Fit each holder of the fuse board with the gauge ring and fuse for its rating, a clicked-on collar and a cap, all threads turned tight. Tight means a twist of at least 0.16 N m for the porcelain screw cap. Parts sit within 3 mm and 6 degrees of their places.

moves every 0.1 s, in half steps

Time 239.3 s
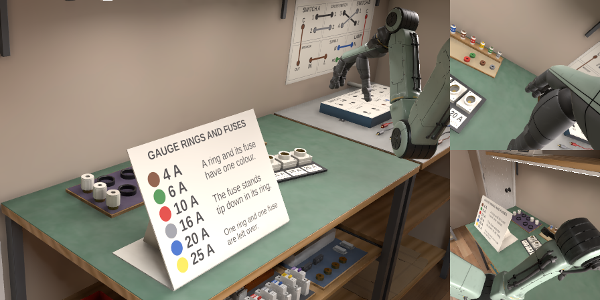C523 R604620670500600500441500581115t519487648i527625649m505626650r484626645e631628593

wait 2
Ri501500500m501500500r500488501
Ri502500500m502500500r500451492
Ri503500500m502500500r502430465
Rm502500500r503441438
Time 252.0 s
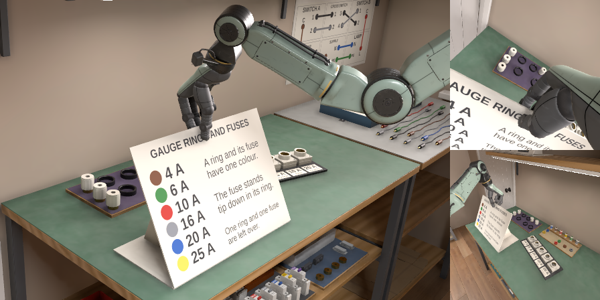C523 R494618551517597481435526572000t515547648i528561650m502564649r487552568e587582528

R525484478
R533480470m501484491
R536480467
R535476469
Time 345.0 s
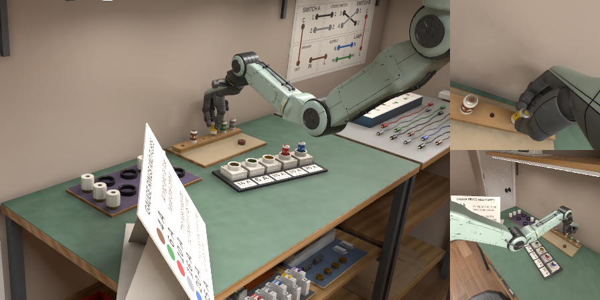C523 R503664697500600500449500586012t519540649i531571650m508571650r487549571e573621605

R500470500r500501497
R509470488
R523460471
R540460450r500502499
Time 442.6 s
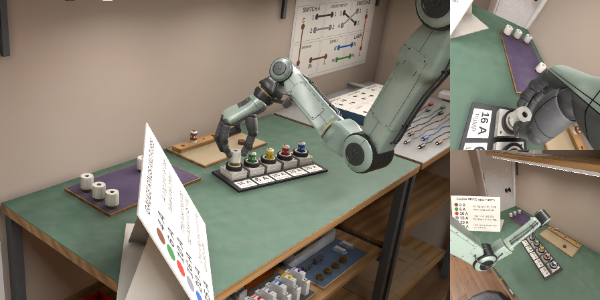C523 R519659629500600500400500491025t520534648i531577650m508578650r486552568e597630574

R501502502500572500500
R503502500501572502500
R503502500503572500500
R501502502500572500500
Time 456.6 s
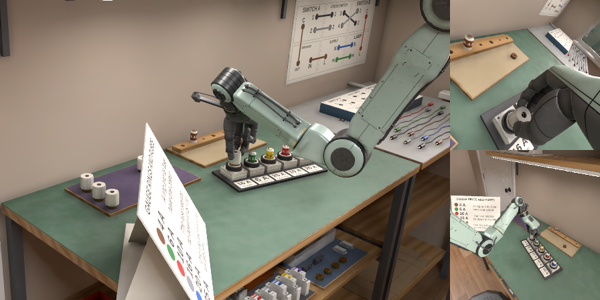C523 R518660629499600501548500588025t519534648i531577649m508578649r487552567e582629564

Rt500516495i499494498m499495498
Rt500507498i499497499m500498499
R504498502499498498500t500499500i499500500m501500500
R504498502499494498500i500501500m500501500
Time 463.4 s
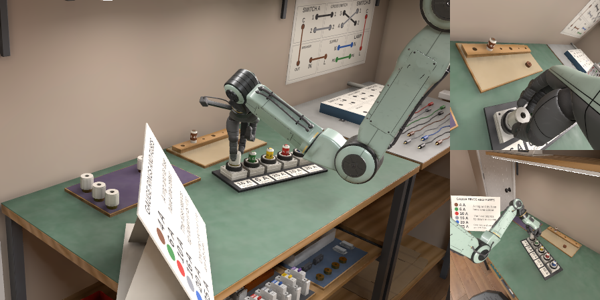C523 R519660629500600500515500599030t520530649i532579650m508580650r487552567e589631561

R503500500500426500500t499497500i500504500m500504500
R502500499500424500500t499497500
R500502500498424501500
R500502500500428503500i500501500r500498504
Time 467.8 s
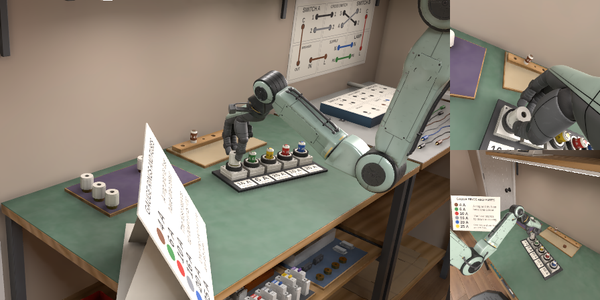C523 R519660628499600500467500595025t521534648i531578650m508578649r487552567e601635558

R502500503502568499500
R502500503500570500500
R504498502499572498500
R504500502499572498500
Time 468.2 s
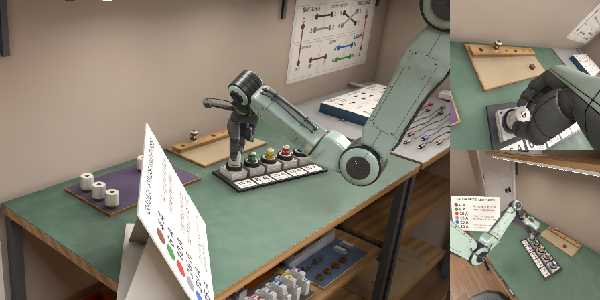C523 R519660629499600500521500598025t521533648i531578650m508578649r487552567e591632560

R502500503499570498500t499518495
R504498502499548498500
R504498502499520498500
R504498502499504498500
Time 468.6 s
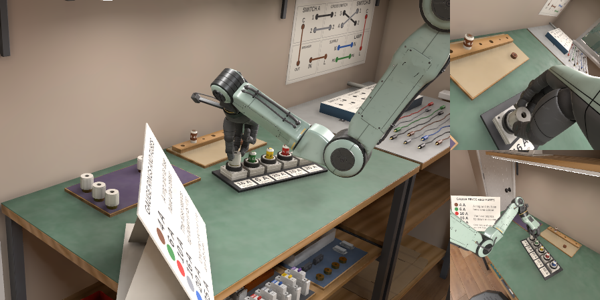C523 R518660629500600501548500588025t520533648i531577650m508578649r487552567e582629564

hold
Rt499517496i499493498m500493498
Rt500508498i499497499m500497499
R504498502499498498500t500499500i500501500m500500499
R503500500500494500500m500501500
R503500500500488500500i500501500m500501500
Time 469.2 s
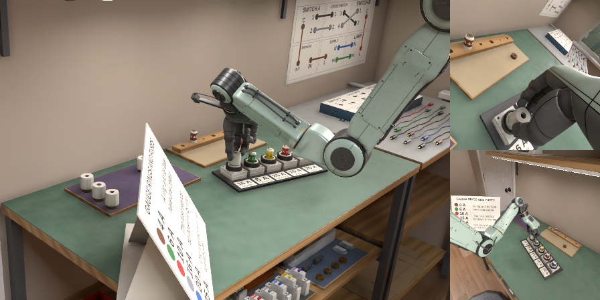C523 R519660629500600501548499588028t521531649i531578650m508578649r487552567e582629564

R503500500497468500500t499500500i500501500m500502500
R503500500497442500500t500499500i500502500m500503500
R502502499500430500500t500497500i500503500m500504500
R502500499501426502500t500497499i500503500
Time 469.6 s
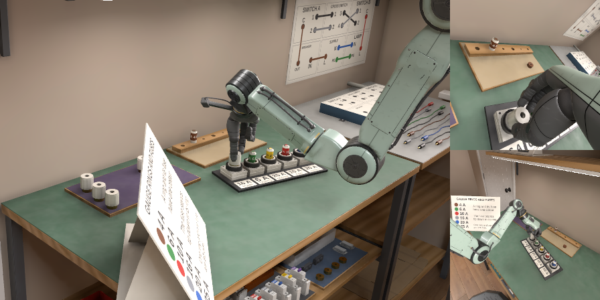C523 R519660629501600500511500599033t521529649i531580650m508581649r487552567e591632561

R500500500501426502500
R500500500498426501500t499500500i500502500r500498505
R500502500498428501500r500499506
R500502500501432502500t499501500m500501500r500499506
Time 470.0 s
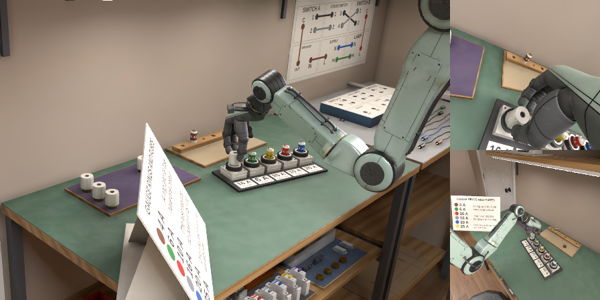C523 R519660629501600500457501590037t520527649i531583650m508583650r487550571e601634558

R500500500501432502500r500499506
R502500499498432501500t500501500r500499506
R500498500498434501500r500499505
R498498501500432503500
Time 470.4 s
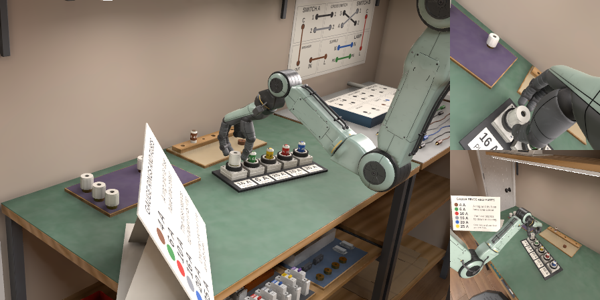C523 R519660629501600500418500558036t520528648i531583650m508584650r487549579e604635560

R500500500498430501500r500499501
R500500500498430501500
R500500500498428501500
R500500500498428501500
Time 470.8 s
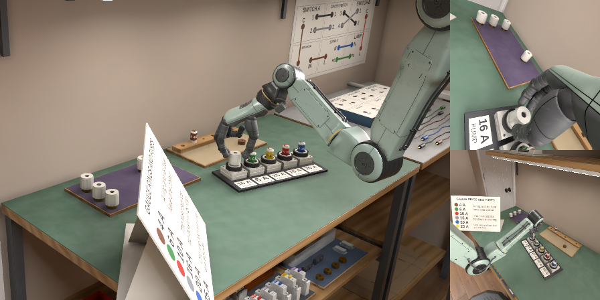C523 R519660629500600500400500507036t520529649i531583650m508584650r487548580e600633568

R498500501500428500500
R498498501499428498500
R500498500497428500500
R500500500497426500500
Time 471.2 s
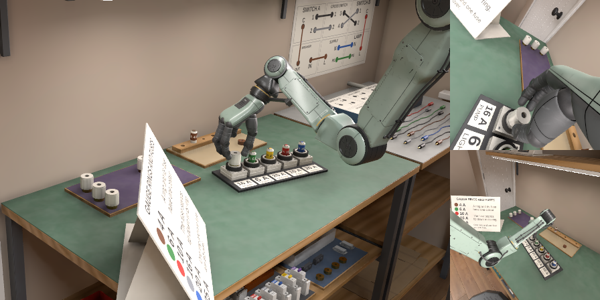C523 R519660629500600500412500453036t520529649i531583650m508584650r487548580e592627581

R500500500499436498500
R500498500500466500500
R502498499500490500500
R502498499
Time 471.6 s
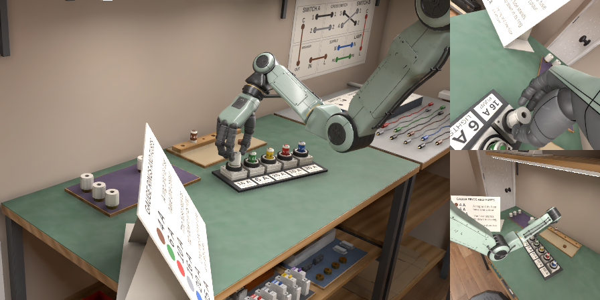C523 R519660629499600500430500429036t520529649i531583650m508584650r487548580e587623587

hold
Rt500502500i500498500m500498500
Rt500504500i500495500m500495500
Rt500504500
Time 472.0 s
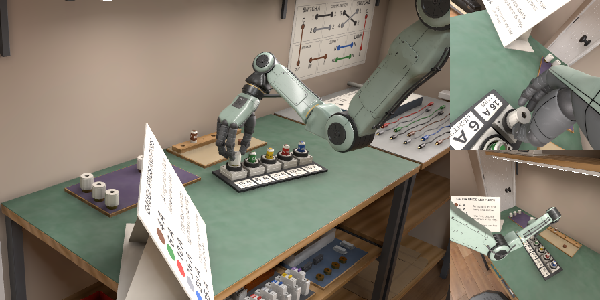C523 R519660629500600500430500429032t520530649i531581650m508582650r487548580e587623587

R500500500500502500500t500504500i500495500m500495500
Rt500499500i500495500m500501500
R500500500500504500500t499500500i500499500m500499500
R500500500500508500500t500508498i499497499m500496498r500500499
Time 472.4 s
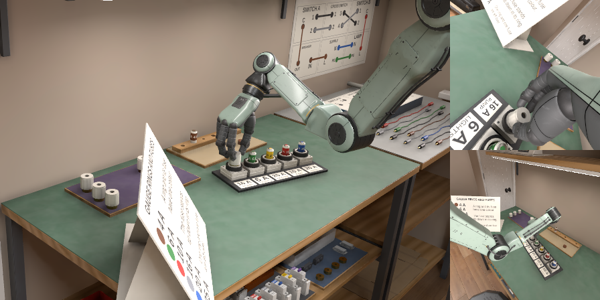C523 R519660629500600500429500430029t520531649i531578650m508580650r487548580e587623587

R500500500500516500500t501515497i499495498m499493498r500500496
R500500500500530500500t501511497m499495498
R500500500500548500500t502512497m500495498r500500496
R500500500500564500500t502512497i499495498r500500497
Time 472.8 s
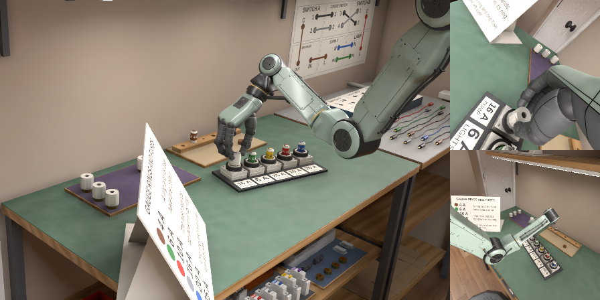C523 R519660629500600500414500449025t519534648i531577650m508579649r487548576e591626582

R500500500500570500500t502513497i499494498m500494498r500500497
R500500500501570502500t502515496i499492498m499493498r500500497
R500500500501570502500t502517495m499492497r500501497
R500500500500570500500i498491498r500501497
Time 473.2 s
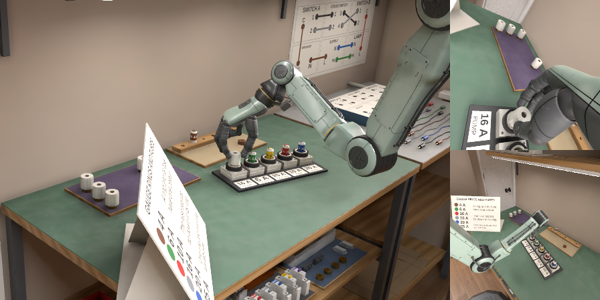C523 R519660629500600500400500500025t519534648i531577650m508578649r487549572e599632570

R500500500500570500500t502518495m500491497r500501497
R500500500503570500500i498490497
R501500502502570499500r500501498
R501500502500568500500
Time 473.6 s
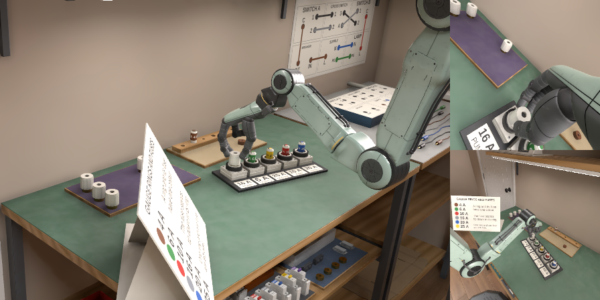C523 R519660628500600500411500546024t520534648i531577650m508578649r487550569e604635560

R501500502500566500500
R501500502500566500500m500492497r500502499
R501500502502568499500
R501500502502568499500
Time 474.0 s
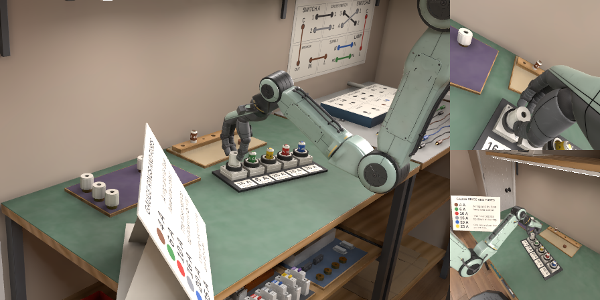C523 R519661628500600500452500588024t520534648i531577650m508578649r487552567e602635558

R501500502500568500500
R502500503500570500500
R502500503502570499500
R504500502500570497500
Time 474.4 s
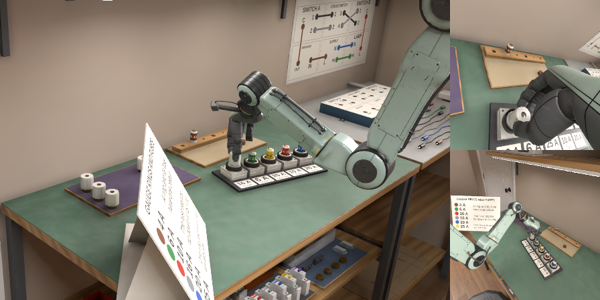C523 R518661629499600501503499600025t520534648i531577650m508578649r487552567e594633559

R504500502499572498500
R504498502499568498500
R504498502499544498500
hold
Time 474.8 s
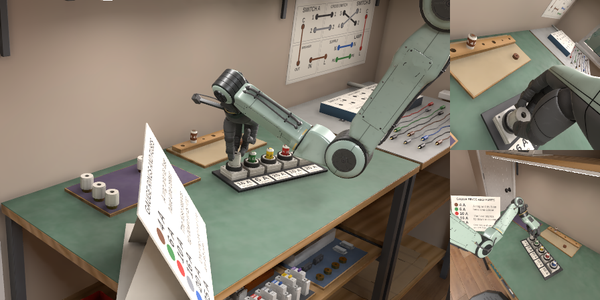C523 R518661629500600501547500588025t520534648i531577650m508578649r487552567e582629564

hold
Rt501515496i499493498m500494498
R504500502500496500500t500506499i499497499m500498499
R504500502500492500500t499500500i500501500m500501500
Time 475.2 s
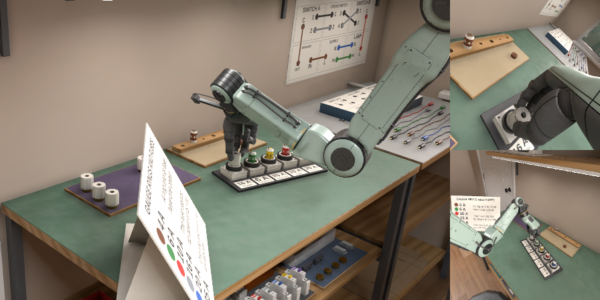C523 R518661629500600501548500588025t520533648i531577650m508578649r487552567e582629564

R503498500499484498500t500499500
R503500500499460498500i500501500m500501500
R503502500498436501500i500501500m500501500
R503502500498428501500t499499499i500503500m500503500
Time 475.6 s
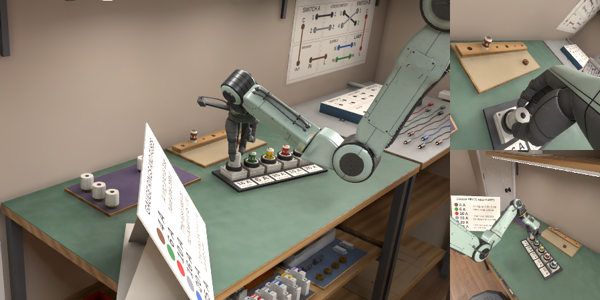C523 R519660629500600500521500598030t521530649i531579650m508579649r487552567e589631561

R503500500500426500500t499498499i500503500m500503500
R500500500501426502500
R500502500501426502500t499499500i500502500m500502500r500499502
R500500500498428501500r500497507
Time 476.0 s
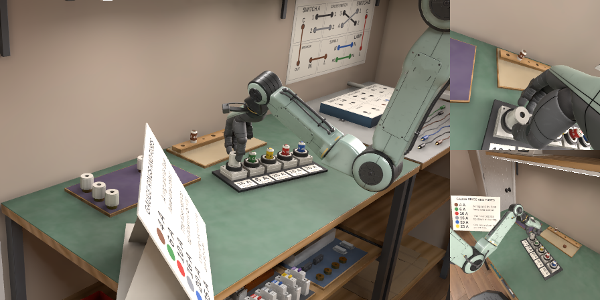C523 R519661629501600500466500594034t520529648i531582650m508582649r487552567e600634558

R500500500498430501500t499500501r500497508
R500500500500432503500i500501500r500498508
R500500500500434503500r500499506
R500498500501434502500
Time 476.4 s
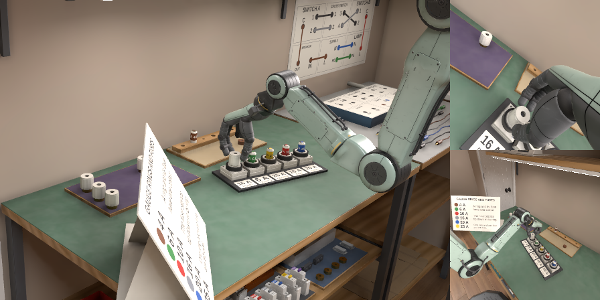C523 R519661629500600500424500565036t519528649i531583650m508583649r487548577e604635559

R500498500501434502500r500500502
R500500500498432501500r500500501
R500500500498430501500
R498500501498428501500
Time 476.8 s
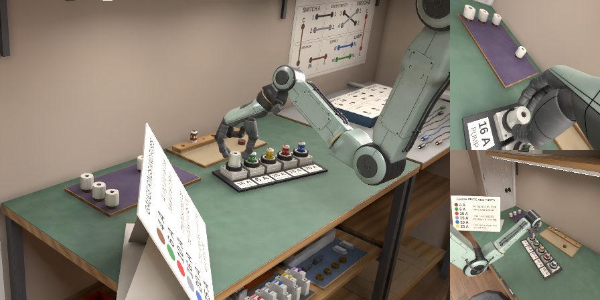C523 R519661629500600501402500518036t519529649i531583650m508583649r487548579e601633566

R498500501498428501500
R500498500499428498500
R500498500499428498500
R500498500498428501500
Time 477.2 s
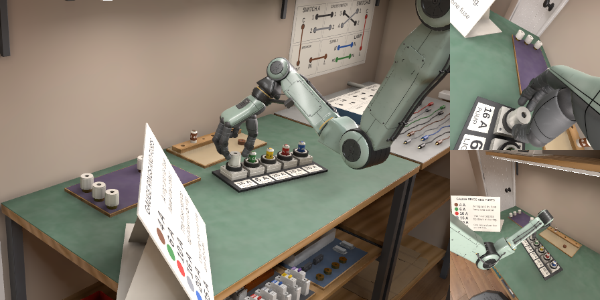C523 R519661629500600501407500463036t519529649i531583650m508583649r487548579e594629578

R500500500497428500500
R500500500499442498500
R500498500500470500500
hold
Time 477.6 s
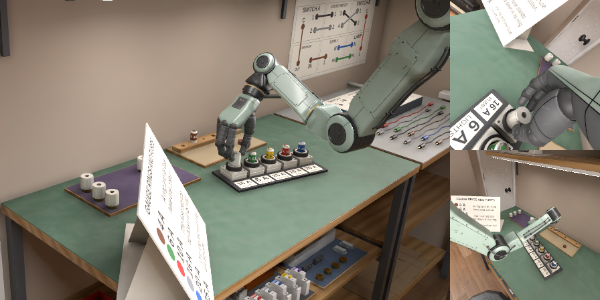C523 R519661629499600500430500429036t519529649i531583650m508583649r487548579e587623587

hold
hold
Rt500504500i500497500m500498501
Rt500506500i500496500m500496501
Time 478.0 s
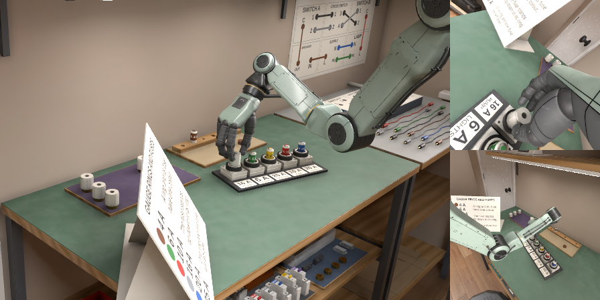C523 R519660629499600500430500429034t519529649i531583650m508583650r487548579e587623587

R500500500500502500500i500496500m500496500
R500500500t500500499i500496500m500494500
R500500500500502500500i500496500m500499499
R500500500500506500500i499495500
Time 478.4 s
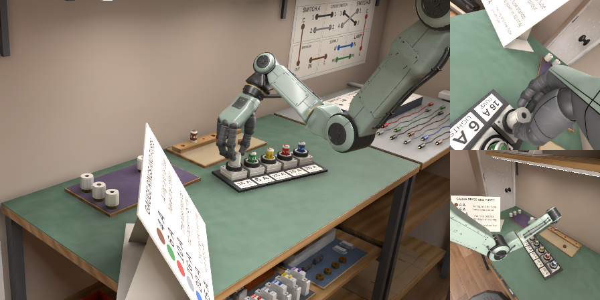C523 R519660629499600500429500430029t519531648i531578650m508579651r487548579e587623587

R500500500500516500500t501511498i499497499m500495498r500500499
R500500500500526500500t502521496i498493498m499490497r500500497
R501500502500544500500t502521495i499493497m499490497r500500496
R500500500500562500500i499492498
